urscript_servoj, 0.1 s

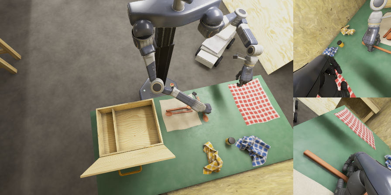R joints -13 54 -70 39 83 -47 -53, 476 179 852, 0 0 -100, 2 100 0, 12, tips 18 28 106, 17 66 108, 6 43 74, -10 40 66, -21 39 60. L joints 105 79 -92 108 90 -56 -20, 386 403 1062, 0 0 -100, -94 33 0, 11, tips 18 -28 107, 17 -65 108, 7 -43 74, -10 -40 66, -21 -39 59. Torso joints 694. Base. Camera 766 -342 2060, -38 8 -92, 23 97 0
servoj([-0.2307, 0.9448, -1.2269, 0.6820, 1.4465, -0.8156, -0.9315]) # right
rq_move(223) # right
set_thumb([0.018, 0.028, 0.106]) # right
set_index([0.017, 0.066, 0.108]) # right
set_middle([0.006, 0.043, 0.074]) # right
set_ring([-0.010, 0.040, 0.066]) # right
set_little([-0.021, 0.039, 0.060]) # right
servoj([1.8369, 1.3761, -1.6015, 1.8912, 1.5791, -0.9844, -0.3467]) # left
rq_move(225) # left
set_thumb([0.018, -0.028, 0.107]) # left
set_index([0.017, -0.065, 0.108]) # left
set_middle([0.007, -0.043, 0.074]) # left
set_ring([-0.010, -0.040, 0.066]) # left
set_little([-0.021, -0.039, 0.059]) # left
set_torso([0.694])
set_base([0.000, 0.000, 0.0000])

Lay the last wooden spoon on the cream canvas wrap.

servoj([-0.2358, 0.9391, -1.2221, 0.6697, 1.4501, -0.8091, -0.9449]) # right
set_thumb([0.018, 0.029, 0.106]) # right
rq_move(226) # left
set_index([0.017, -0.066, 0.108]) # left
set_base([0.000, 0.000, -0.0002])
